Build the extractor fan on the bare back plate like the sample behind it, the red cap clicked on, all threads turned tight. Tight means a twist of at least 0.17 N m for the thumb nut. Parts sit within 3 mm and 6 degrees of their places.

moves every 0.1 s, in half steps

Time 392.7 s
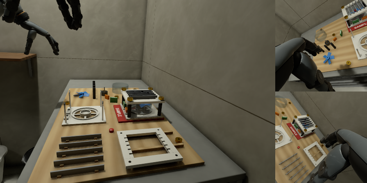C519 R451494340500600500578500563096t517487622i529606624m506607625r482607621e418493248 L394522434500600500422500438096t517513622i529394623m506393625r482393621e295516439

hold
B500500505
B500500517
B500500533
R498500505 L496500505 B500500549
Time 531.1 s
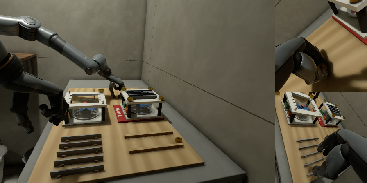C519 R449551333500600500555499584038t516520623i526574624m506574625r487540567e388514237 L476583471500600500404500473015t516468623i525438624m506435624r487460563e371497453

L499476498t502482494r500500497
L497452495500502500500r500500497e491464509
L490428480500508500500e480446517
L481418463500512500500r500500497e471436522
L473422442500514500500
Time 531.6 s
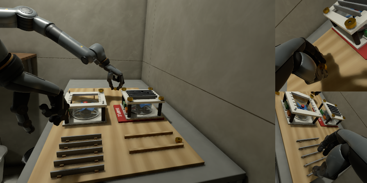C519 R449551333500600500555499584038t516520623i526574624m506574625r487540567e388514237 L474569466500600500403500478015t516468623i525438624m506435624r487460560e366486456

L465434428500516500500
L461448419500516500500m500509497r500499498
L458460414498514501500
L457470407498516501500
L455476404498516501500r500498499
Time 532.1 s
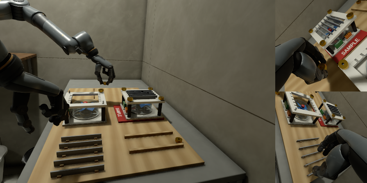C519 R449551333500600500555499584038t516520623i526574624m506574625r487540567e388514237 L462555441500600500400500494015t516468623i525438624m506435624r487459557e356475461

L456482406498516501500e483478502
L455488404500516500500
L454494407501516502500
L455496404499516503500
L455500404498516501500
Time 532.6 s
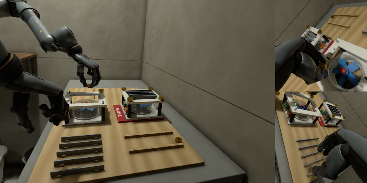C519 R449551333500600500555499584038t516520623i526574624m506574625r487540567e388514237 L450552415500600500400500509015t516468623i525438624m506435624r486457556e352472462

L456504406500516500500e510494493
L454506407500514500500
L457508407498514501500
L462514416498514501500
L469516435500510500500
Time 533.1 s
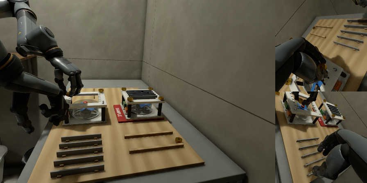C519 R449551333500600500555499584038t516520623i526574624m506574625r487540567e388514237 L438555390500600500402500522015t516468623i525438624m506435624r486457556e357472459

L481516463
L493514486498502501500
L498508496
Lt503483495
hold
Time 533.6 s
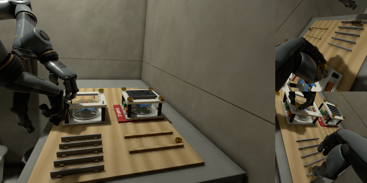C519 R449551333500600500555499584038t516520623i526574624m506574625r487540567e388514237 L436557387500600499403500523015t516468623i525438624m506436624r486457556e359474459

hold
L501500502
L500504504
L500506504
L499506503
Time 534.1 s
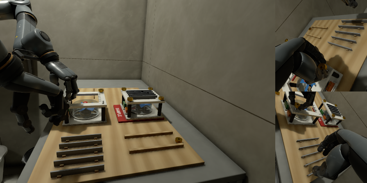C519 R449551333500600500555499584038t516520623i526574624m506574625r487540567e388514237 L437558388500600499403500523015t517469623i525438624m506436624r486457556e359475459

L498508501
L500508500
L500508500
L500508500
L500508500
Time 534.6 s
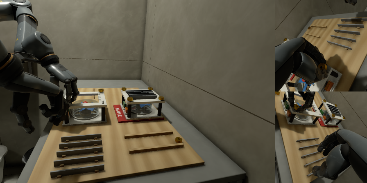C519 R449551333500600500555499584038t516520623i526574624m506574625r487540567e388514237 L437560388500600499403500523015t517469623i525438624m506436624r486457556e359476459

L500508500
L499508498
hold
L498502501
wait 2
Lt501491498i500505499m500504499
L500504500t501500500i500500501m500501500
Lt500501500i500499500m500499500e503496496
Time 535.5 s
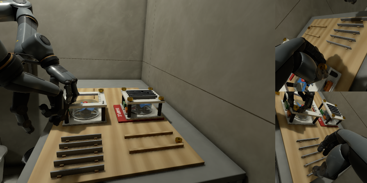C519 R449551333500600500555499584038t516520623i526574624m506574625r487540567e388514237 L437561387500600499403500523017t517470624i525437625m506436624r486457556e360477459

Lt500501500i500498500m500498500
Lt500502500i500498499m500498500
L498500501t500502500i500497500m500497500
L498492501t500505500i500495500m500495500r500501504
R499498503500498500500t500502500i500498500m500497500 L501482502t500503500i500498500m500498500r500501505
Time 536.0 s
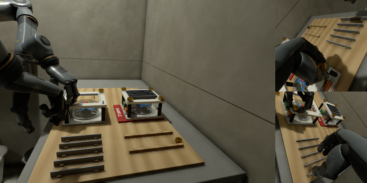C519 R449551333500600500555499584038t516520623i526574624m506574625r487540567e388514237 L436561388500600499403500523024t517473624i525434625m506432624r486457557e360477459

R495492521500492500500t500504500i500496500m500496500 L506470508t500504500i500497500m500498500r500501505
R491488543500480500500 L511462521500494500500i500498500r500501505
R487488563500460500500t501504500i500499500m500498499 L525466545500470500500r500501505
R485492573500440500500t502515497i500494499m500493498r500500498 L535476565500444500500r500501504e500488496
R483494576500430500500t500501500i500500501m500499500r500499500 L543484575500432500500r500501503e509492491
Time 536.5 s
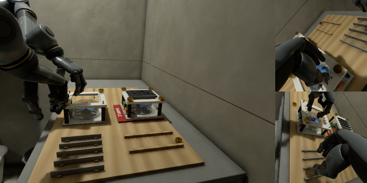C519 R446549343501600500534500594030t517524623i526571624m506570624r487540567e397518246 L440553395500600499400500507030t517476624i526430625m506430625r487459564e357472459

R485496575500430500500t501510498i500494499m500494499r500500498 L545490574500430500500e518496486
R484498573500432500500t499493502i500502501m500503501r500500501 L542492573500432500500
R482498574500430500500 L543494575502432499500
R482500574502430499500 L541498576502430499500
R485500575502432499500 L542500573500430500500e536504470
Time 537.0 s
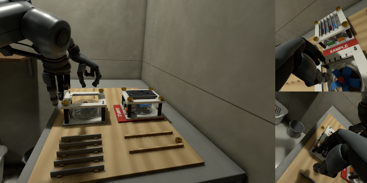C519 R441548366500600501461500592028t517525624i526570625m506569624r487540566e412521270 L453551418500600499421500439030t517477624i526430625m506430625r487460566e363473455

R485502573500432500500 L541504571501436502500
R483504572500432500500t500499500 L537506564503444501500
R483508572500434500500 L524514542502466499500
R485510566501442497500 L509516518
R489514544501466497500 L501512506
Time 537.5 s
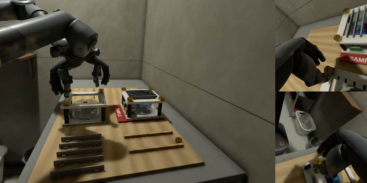C519 R437550385500600501415499552029t517524624i526570625m506570624r487540567e418517300 L461554432500600500452500412030t517477624i526430625m506430625r487460566e371476449

R494516519
R500510500 L500498496
hold
hold
hold
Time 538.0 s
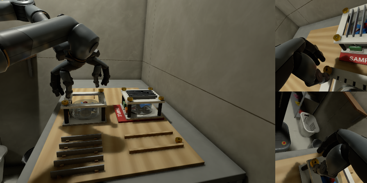C519 R437552388501600501412500548029t517524624i526570625m506570624r487540567e418517303 L461554431500600500451500413030t517477624i526430625m506430625r487460566e371477449

hold
R500500500
R502508499t500501500i500499500m500499500 L502506499t500499500i500501500m500501500
R503520501 L502518499
R502528504 L501528502499500503500
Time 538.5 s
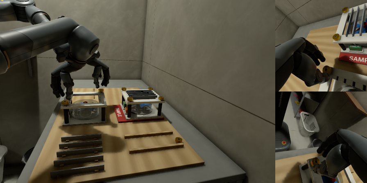C519 R437554388501600501412500548028t517524624i526569625m506569624r487540567e418518303 L461556431500600500451500413029t517476624i526431625m506430624r487460566e371478449

R501530502499500503500 L499530503
R500524500t500506500i499494500m500496501 L500522500t500494500i500505500m500505500
R500512500 L499510498
R500504500i499494500m500495500 L499504498i499505500m500505500
Rt500500499i499494500m500494500 Lt500495500i499506500m500505500
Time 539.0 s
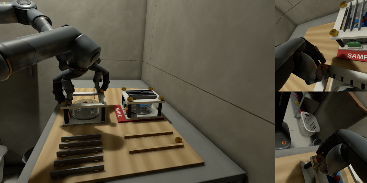C519 R437559388499600501412499548020t517528624i525564625m506565625r487540567e417520304 L461561432499600500451499413020t517471624i525435625m506435625r487460566e372480449

Ri500499500m500494500 Lt500500499m500501500
Rt500502499i500497499m500499499 Lt500493498i500503499m500503499
Rt501510498i500495498m500498498r500500499 Lt501486495i500505497m500505497r500500497
Rt502517496i499492497m500496497r500500497 Lt501483495i500507497m500506497
Rm500495498 Lr500500497
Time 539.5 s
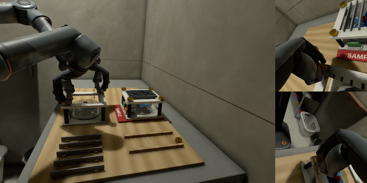C519 R437559388499600501412499548017t517529623i525563625m506562624r487540566e417520304 L461561432499600500451499413016t517469623i525437624m506436624r487460564e372480449

R500500500499524498500t501514497m500494498r500500497 L500498500500524500500m500507498r500500497e486488512
R498500501499570498500r500500497 L498498501500568500500r500500497
R497500499502602499500i499491498r500500497e488528403 L498498501500600500500r500500497
R499500498502610499500t502515495m500493497r500500497 L498500501500612500500
R498500501502600499500t503517495i499490497m500492497r500500497 L498500501500602500500m500507497r500500497e454490533
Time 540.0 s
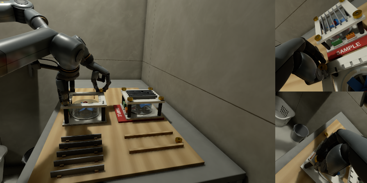C519 R437559388501600500461500592016t516530624i525563625m506563625r487540561e415525287 L461561431498600500408499461016t517469623i525437624m506436624r487460560e362478458

R498500501502582499500t503516495 L498500501499584498500
R500500500502574499500i499491497r500501498 L499500503500574500500e487478502
R500500500500568500500r500501498 L499498503500568500500r500499499
R500500500500560500500 L501498502500560500500
R500500500499556498500 L501498502500556500500e500530509
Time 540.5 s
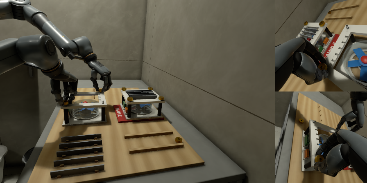C519 R436559388501600501529499596016t516530623i525562625m506563625r487541557e411530279 L461561432499600501404499529016t517469623i525437624m506437624r487459558e359475459

R500500500499554498500r500501499 L501498502500554500500r500499499e497564520
R498500501500558500500 L501498502500558500500e499576516
R498500501500570500500 L501498502500570500500e513592504
R500500500499580498500t503515496r500501500e492530549 L501498502501580502500t501486496m500506498r500499499
R501500502499586498500t501507499i500496499m500496499 L499500503501586502500t500493498i500503499m500503499
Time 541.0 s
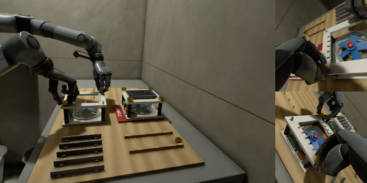C519 R437559388501600500579499561016t516530623i525562625m506563625r486542556e409536286 L461561432500600502439499579016t517469623i525437624m506436624r487458557e362494460

R500500500499592498500t499500500i500501500m500501500r500499500 L499498503500594500500t500501500i500501500m500501500r500500501
R498500501499582498500t500499500r500499500 L499498503500582500500i500499500m500499500r500501501e574538426
R498500501499546498500t500499500i500501500m500502500 L498500501501546502500t500502500i500499500m500499500
R498498501498502501500t501498500i500502500m500502500 L497500499501502502500t499502500i500499500m500497500
R499496498498452501500t500497500i500504500m500503500 L497496499501454502500t499502500i500498500
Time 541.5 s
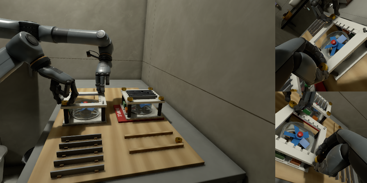C519 R437559389501600500599499513021t516528624i525564625m506565625r487542557e407540299 L462561432502600501486499599021t518472623i525434625m506435625r487458557e374501449

R499496498500418500500t500497500 L496496500501420502500t500502500
R498496496501408502500i500504500m500502500r500499503e510476423 L497496499500408500500t500501500
R498496496501408502500t501500500i500502500r500499505 L499496498499408498500
R501498497501416502500r500499505 L499498498499416498500e454458533
R502500499501424502500r500499506 L499500498499424498500i500501499
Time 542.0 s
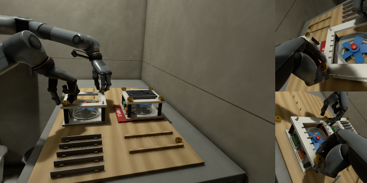C519 R436558388501600500559499581027t516525624i525569625m506568625r487541561e409534282 L461560432500600502419498559025t517473623i525432625m506433625r487458557e357494464

R502498499501426502500m500500499r500500505 L499500498499426498500
R502500499501426502500r500500504 L499500498497428499500r500500502e483514511
R502498499501426502500e509480495 L502500499497428499500e492542506
R500500500501420502500r500500501 L502502499499418498500
R501498502501410502500 L503500501499408498500
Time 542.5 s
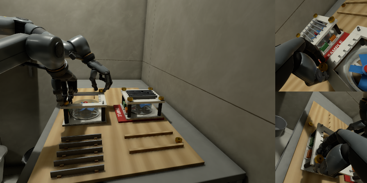C519 R436559388501600500500500600026t517525624i525569625m506568624r487540566e413527281 L461560431499600501400499500025t517474623i525432624m506433625r487458559e354497465

R503498501501404502500 L503500501499402498500
R502500499499402503500t500502500i500497500m500499500 L503504501500402500500i500499501m500501500r500501505
R502502499498402501500t500506500i499493500m500495500 L503504501500402500500t500496500i500503501m500505500r500501508e563514452
R501504502500402500500 L503502501500402500500i500499500
R501502502500432500500t500505500i499493499m500495500 L500500500501432502500t500496500m500505500
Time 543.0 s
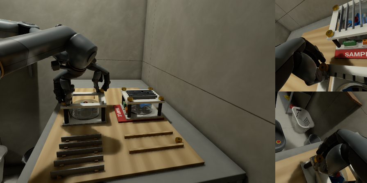C519 R437559388500600501420499561020t517528624i525565625m506566624r487540566e417519302 L461561432500600499439499420022t517473624i525433625m506435625r487460565e368503455

R500500500498472501500t500500499i500499499m500495500 L499500498501472502500t500501500m500505500r500500501
Rt500503499i500496499m500499500 Lt500496499i500503500m500502499
R500500500499500498500t500509498i499494499m500497499r500500499 Lt501491498i499506500m500504498r500500497
Rt501514496i499492498m500496497r500500497 Lm500502498
Rm500496498 Lt501493498i500503499r500500497
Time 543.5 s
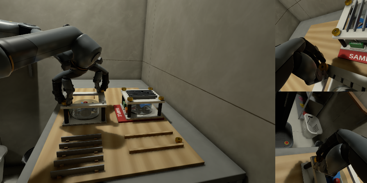C519 R437559388500600501409499542017t517529624i525562625m506563625r487540565e417518306 L461561432499600499458499409018t517471623i525435625m506438624r487459565e370504452

Rt501514497m500495498r500500497 Lt501492498i500503499m500503499r500500497
R500500500500514500500t501513497i499492498r500500497 L501500502500514500500t501490497i500504498m500504498r500500497
R500500500500558500500 L501500502500556500500t501489497m500505498r500500497
R500502500499596498500t501514496m500494498r500500497 L500498500500596500500t501487497i500505499r500500497e442482554
R500502500501612497500t502515496i499491497m500493497r500500497e486526397 L497498499500612500500t501486496m500505498
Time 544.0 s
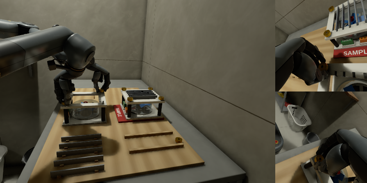C519 R437559388500600501425500566016t517530624i525562625m506563625r487540561e417522295 L461561432499600500434499425017t517470623i525435624m506439624r487459561e363502459

R500502500502612499500t502516495i499490497 L497498499500612500500t501486496i500506499m500506498r500499497
R500502500502602499500m500492497r500501498 L499500498500604500500i499508498
R500500500502594499500t502517495r500501498 L499500498500596500500t501487496i499510497m500507497r500499498e475472517
R500500500502586499500 L499500498499588498500m500508497r500499499
R500500500502578499500m500493497r500501499 L499500498500578500500
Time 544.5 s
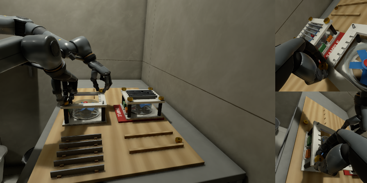C519 R436559388501600500520499598016t516530624i525562625m506563624r487541557e412527278 L461561432499600502402499520016t517469623i525435624m506438624r487458557e354495465

R500500500501574497500 L497498499498574501500
R500500500499574498500 L499498498498576501500
R500500500499580498500 L500498496500580500500e531554477
R500500500499582498500t503514496i499492497m500494497r500501500 L498498496500582500500t501488497i499507498m500506498r500499499e545566466
R499500503501584497500t501506499i500497499m500497499 L497500499501586502500t501495499i500503499m500502499r500500499
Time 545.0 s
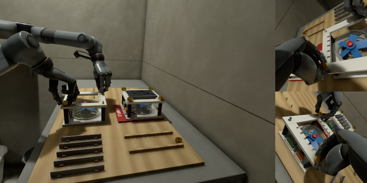C519 R437559388501600500581499559016t516530624i525561625m506563624r486542557e410534286 L461561432501600501440499580016t516470623i525435624m506439624r486457557e361504460

R500500500501590497500t500499500i500501500m500501500r500499500 L499498498501592502500t500499500i500499500m500499500r500501500
R498500501500576500500i500502500r500499500 L499498498500578500500t500501500i500498500m500499500r500501501
R498500501500542500500t500499500i500502500m500502500 L496498497500544500500i500498500m500498500
R497498499499496498500t501498500i500502500m500502500 L497498499503498501500t500501499i500497500m500497500
R497496499498448501500t501496500i500505500m500504500 L498496501504448500500i500498500
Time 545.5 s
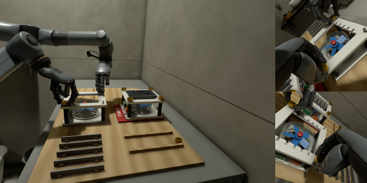C519 R437559389501600500599499512020t515528624i525564625m506565625r487542557e408538298 L461561432501600500489500599021t516473624i525433624m506437625r487458557e374506448

R499496498499418503500i500505500m500504500r500499505 L498496501502416499500t501500499i500500501
R499496498501408502500t500498500m500502500e507474422 L497496499499406498500i500501500e421484570
R499498498501406502500i500501500r500499505 L500498500499406498500t500501501i500501500m500497500r500501504
R501496497501412502500t500501500m500499500r500499505 L500500500499412498500r500501505
R501498497501416502500r500499505 L499500498499416498500t500501501i500499500r500501505
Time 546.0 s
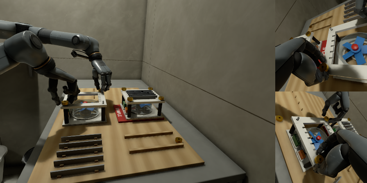C519 R436559388501600499557500582027t516525624i525569625m506569625r487540563e411531281 L461560432499600502417498556024t517473623i525433625m506433624r487459560e356502464

R502498499503414501500r500500504 L499500498499418498500t500501500r500501505e477522512
R502498499503412501500 L501500497499414498500r500501504e489546501
R504498498501410502500 L502502499499408498500r500500503
R503498501501404502500 L502500499499404498500r500500502
R501498502502402504500 L502500499500402500500
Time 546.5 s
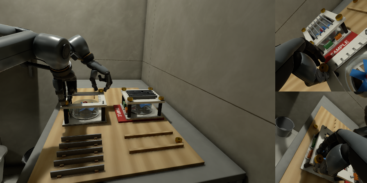C519 R437559388501600500475500597026t516525624i525568625m506568625r487540567e415523282 L461560432499600500403499475026t517474623i525432625m506432624r487460566e354509464

R501500502499402503500t500502500i500498500m500499500 L503502501500402500500
R501502502499402503500t500506500i499493500m500495500 L503504501500400500500t500495500i500505500m500505500
R501502502501402502500 L501504502501402502500
R500500500501428502500t500506500i499493500m500495500 L498502501503428501500t500498500m500505500e550506452
R500500500500470500500t500500499i500498499m500495500 L497500499503468501500t500501500i500505500m500505500
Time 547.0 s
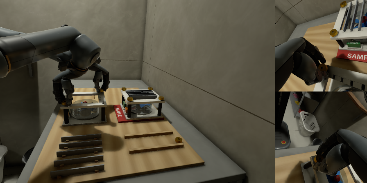C519 R437559388499600502412499548019t517529624i525564626m506564625r487540567e418517304 L462561432500600499451499413020t516472624i525436625m506436625r487460567e368515452

R500500500499492498500t500504499i500496499m500499500 Li500505500m500500499
Rt501510497i499493498m500497498r500500499 L500500500t501499500i500501500m500501500
Rt501516496i499491498m500495497r500500497 Lt501492498i500503498m500503498r500500499
Rt501514496 Lt501486497i500505498m500506498r500500497
Rr500500497 Lt501488497
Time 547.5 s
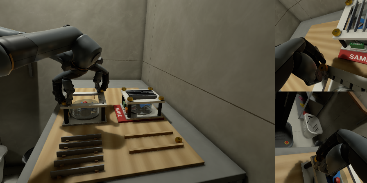C519 R437559388500600501409499542016t517530624i525563626m506563624r487540564e418517305 L462561432499600500458500409017t517471623i525438624m506438624r487460566e369514451

R500500500500512500500i499491497r500500497 L500500500500510500500r500500497
R500500500500554500500t501513496r500500497 L500500500500552500500i500506498r500500497
R500500500499594498500t501514496r500500497 L500500500500594500500r500500497
R500500500499610498500t501515496m500494498r500500497 L497500499500610500500t501488497m500506498r500500497
R498500501502610499500t502516496i499490497 L497500499500612500500t501487496r500500497e438474550
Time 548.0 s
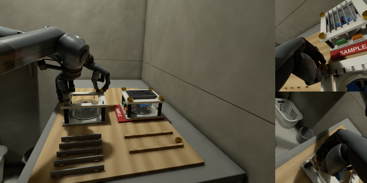C519 R437559388501600500448500586016t516530623i525563625m506563624r487540560e416521289 L461561432499600501415499448016t517471623i525438624m506438624r487460561e359512460

R498500501504606498500t502517495m500493497r500501497 L498500501500608500500t501486496i499508498m500507497
R498500501502600499500t503517495i499490497 L498500501498602501500r500499498e473462523
R498498501502594499500 L498500501498594501500r500499498
R500498500502588499500r500501499 L499500503500588500500
R498500501500586500500 L499500503500586500500
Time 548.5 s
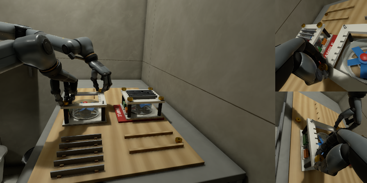C519 R436559388501600501530499595015t516531624i525562625m506563624r487541557e412527278 L461561432499600502405499530016t517470623i525438625m506439624r487459558e353505465

R499500503499586498500 L499500503500586500500r500499499
R499500503499586498500 L499500503500586500500
R501498502499588498500t502508498i500495499m500496499 L499498503499588503500t500493499i500504499m500504499
R501500502499592498500t500501500i500500501m500499500 L501498502499592503500t499500500i500501500m500501500r500501501
R501500502499588498500t500499500i500501500m500501500 L501500502500588500500t500501500i500499500m500499500
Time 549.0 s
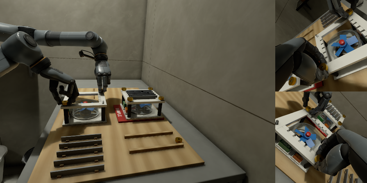C519 R437559388501600501594499534017t516530624i525563626m506563625r487542557e410535292 L461561432501600502466499594017t518471624i525437625m506438625r487458557e368507454

R498498501497556499500t500499500i500502500m500502500 L500500500500556500500t500502500i500499500m500498500
R498500501496512500500t501498499i500502499m500502499 L498500501501514502500t500502499i500499499m500498499
R499498498498462501500t500498499i500503499m500502499 L497498499501462502500t500502500i500498500m500497500e465500541
R498496496498424501500t501496500i500505500m500505500r500499504 L497496499500424500500t500502500
R498496496498408501500t501497500i500503499m500504500r500499505e509472421 L497494499499408498500t500501500i500498500
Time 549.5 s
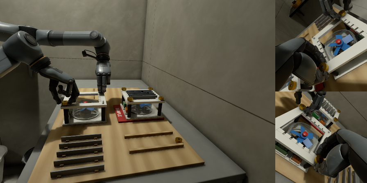C519 R437559389501600500592499539024t516527623i525567625m506567624r487542557e410535291 L461560432501600502461498592024t517474623i525433625m506435624r487459558e367507455

R499498498499402503500t501498500m500501500r500500506 L499496498499402498500t500499500
R502498499501406502500t501500500m500499500r500499506 L498498496497406499500t500499500i500500499
R502498499501414502500r500499505 L498502496497414499500m500499500
R502498499501416502500 L500502496499416498500i500499500m500498500r500500504e475516513
R504500498501410502500 L501500497499410498500e483546502
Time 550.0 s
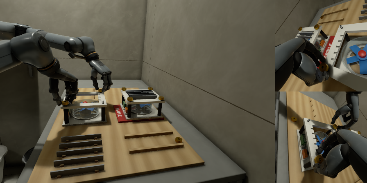C519 R436559388502600500531500595026t517525623i525568624m506568624r487540566e412526278 L461560432499600502405498531024t517473623i525433624m506434624r487459558e353505465

R504498498501406502500 L502500499499406498500t499501500r500501505
R502498499499402503500 L502500499499402498500r500501505
R502500499500400504500 L502502499500400500500
R501502502500402504500 L502504499500402500500r500500503
R501502502501402502500t500504500i500496500m500495500 L503504501500402500500t500495500i500505500m500505500r500499502e559516452
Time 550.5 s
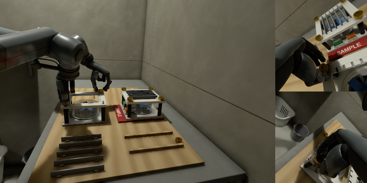C519 R437559388501600501443500582026t517525623i525568624m506568624r487540566e417519290 L461560431499600499418499443026t517474623i525432625m506432624r487460565e359515459

R501502502501402502500 L501504502500402500500
R498500501499424503500t500504500 L500502500503424501500i500505500m500505500
R498498501498464501500t500504500i500502500m500495500 L497500499504464503500t500501500i500505500m500505500
Rt499500500i500501500m500499500 L497500499501490502500i500505500m500500499
Rt500506499i500497500m500498499r500500499 Lt501498500i500501500m500501500
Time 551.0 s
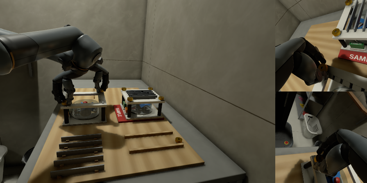C519 R437559388499600501409499542019t517529624i525567624m506563625r487540566e418516305 L462561432500600500458499409019t516473624i525438625m506437625r487459567e369517450

Rt501511497i499493499m500495498r500500497 Lt501491498i500502499m500503499r500500499
R499500498500526500500t500506498i500497499m500497498 L499500498501526502500t502486497i500506498m500506498r500500497
R499500498499572498500t500507498i500497499m500495498r500500497 L499500498501572502500t501489497
R497500499499604498500t501509498i500496499r500500497 L497500499500602500500t501489497r500500497e435480562
R497500499502612499500t501510497i500495499m500494498 L497500499500612500500t501487497i500506498m500506498r500500497
